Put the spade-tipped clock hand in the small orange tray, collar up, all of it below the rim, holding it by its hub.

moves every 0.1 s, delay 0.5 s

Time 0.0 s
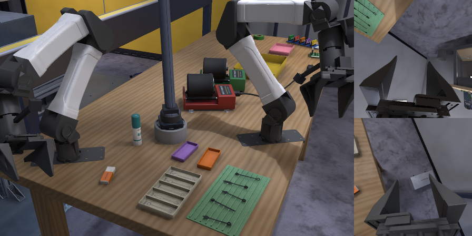C528 R427612393533568435442460429075 L591604440497579439598514513075

hold
L498500496500495500500
L495499490500487499500
L485501481501479499500
L473505470502471499489
L461507462502465500500
L454507456502460501489
L450508454501456501500
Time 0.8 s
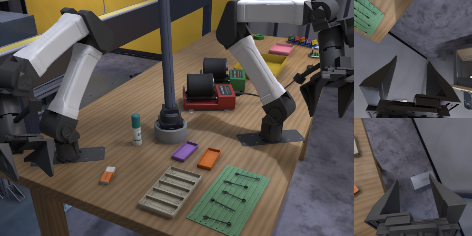C528 R427612394533568435442460429075 L591604440497579439598514513075

L448512456503454500489
L445518457504454499500
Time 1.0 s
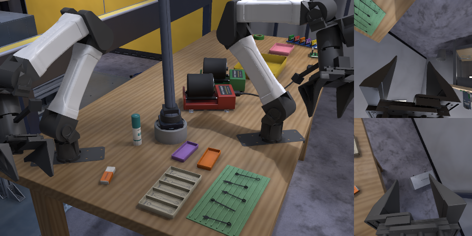C528 R427612393533568435442460429075 L589603439498580440598514515075

L442519455503455497489
L440521454501456497500
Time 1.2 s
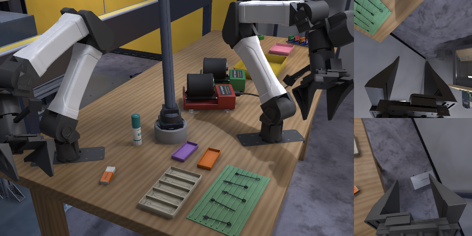C528 R427612393533568435442460429075 L582604435499581442598513517064

L441527456501458498489
L448532463502460499500
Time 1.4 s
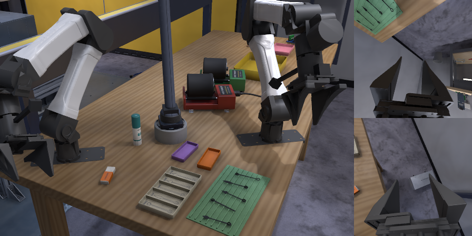C528 R427612393533568435442460429075 L573605430504583444596513526053

L457534469502463499500
L469535473503466500500
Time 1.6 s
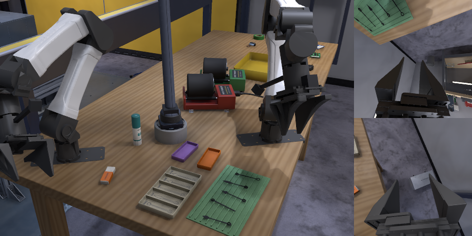C528 R427612393533568435442460429075 L564609426511587452592510539042

L478534476503469502500
L489534481503476502500
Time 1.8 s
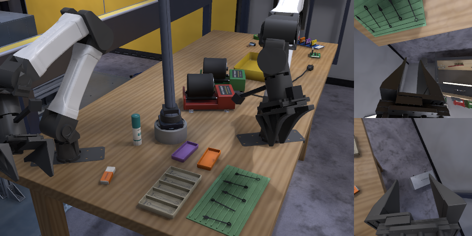C528 R427612393533568435442460429075 L556612420520588457585506553031

L498536488503485501500
L501532493503492501500
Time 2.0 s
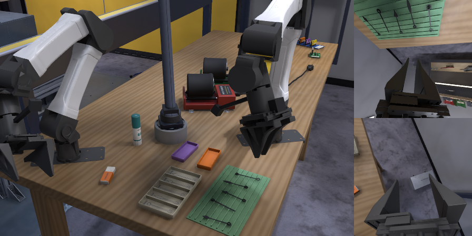C528 R427612393533568435442460429075 L547617415527589463576504564020

L502524494
hold
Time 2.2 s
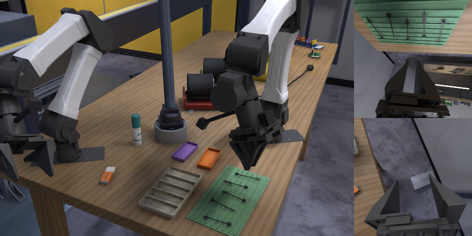C528 R427612393533568435442460429075 L541622411533589469566501575020

hold
hold
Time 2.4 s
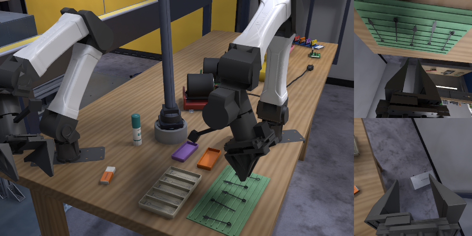C528 R427612394533568435442460429075 L539627409536590475557500582020

hold
L501509502
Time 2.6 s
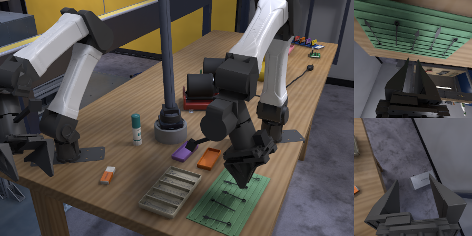C528 R427612393533568435442460429075 L540631408538590479553498585020

L502512500502497501500
L502517498503495501500
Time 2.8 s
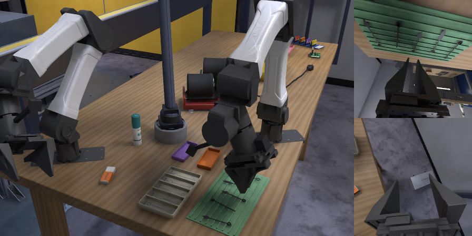C528 R427612393533568435442460429075 L540633407538590479552498586020

L503521498503494501500
L503524498
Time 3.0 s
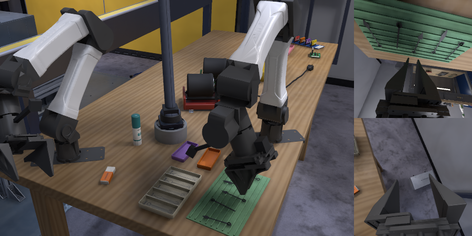C528 R427612393533568435442460429075 L540633407537590478552499586020

L502524500
L501523502
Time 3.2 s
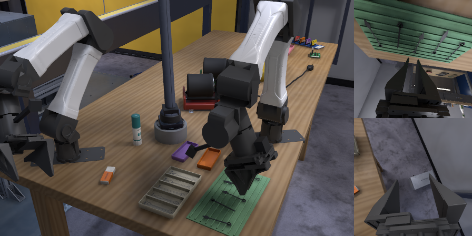C528 R427612393533568435442460429075 L540633406537590478552500586020

L501521504502498501500
L501519504502498500500
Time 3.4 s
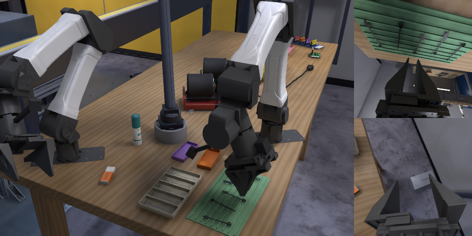C528 R427612393533568435442460429075 L540634406537590479551499586020

L501516504
hold
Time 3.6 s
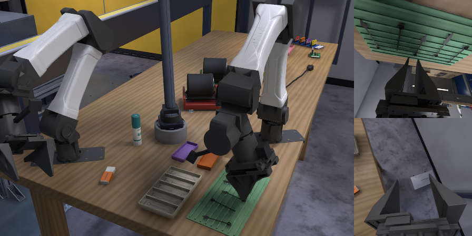C528 R427612393533568435442460429075 L540636405538590480549498587020

hold
L497500501500498502500
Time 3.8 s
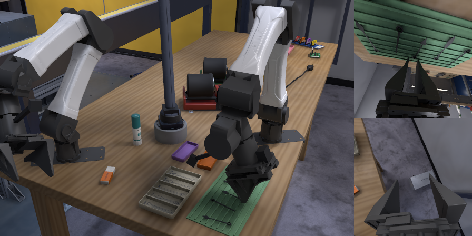C528 R427612393533568435442460429075 L540638406538591481548498587020

L493488499499499504500
L493485498498499504500
